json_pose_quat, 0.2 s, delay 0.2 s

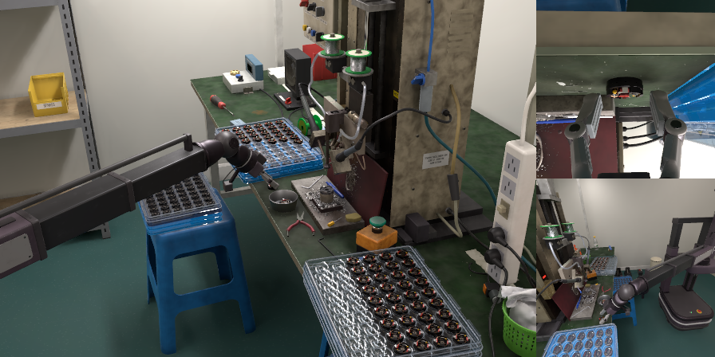R 533 -911 21, 6 -67 -74, 100 9 -1, 40. Camera -968 -486 837, 86 -24 -46, -28 -96 -4
{"arm": {"position": [0.533, -0.911, 0.021], "rotation": [0.263, 0.629, 0.690, -0.244], "gripper": 0.040}}

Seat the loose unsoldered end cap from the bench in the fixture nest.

{"arm": {"position": [0.533, -0.912, 0.016], "rotation": [0.254, 0.633, 0.693, -0.233]}}
